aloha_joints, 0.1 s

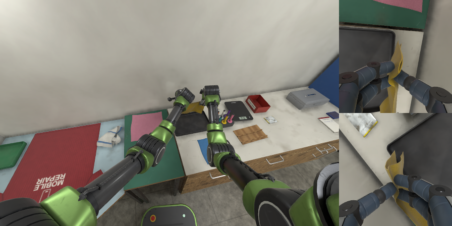R joints 6 34 76 -7 -58 -163, 776 -295 1010, 24 4 -97, -92 33 -21, 0, tips 0 -7 142, 12 6 144, -12 7 145. L joints -33 48 51 -38 -59 -131, 752 -114 1013, 24 4 -97, 96 13 25, 0, tips 0 5 142, 12 -10 144, -12 -8 145. Torso joints 679. Base. Camera 114 -7 1681, 65 -4 -76, -7 -100 0
[-0.572, 0.838, 0.890, -0.668, -1.025, -2.293, 0.00, 0.000, 0.005, 0.142, 0.012, -0.010, 0.144, -0.012, -0.008, 0.145, 0.100, 0.597, 1.325, -0.129, -1.006, -2.847, 0.00, 0.000, -0.007, 0.142, 0.012, 0.006, 0.144, -0.012, 0.007, 0.145, 0.679, 0.000, 0.000, 0.000]

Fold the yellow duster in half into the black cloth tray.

[-0.570, 0.834, 0.892, -0.667, -1.023, -2.294, 0.00, 0.000, -0.007, 0.136, 0.012, -0.005, 0.142, -0.012, 0.004, 0.140, 0.097, 0.596, 1.327, -0.130, -1.008, -2.847, 0.00, 0.000, 0.004, 0.137, 0.012, -0.003, 0.140, -0.012, -0.004, 0.140, 0.679, 0.000, 0.000, 0.000]
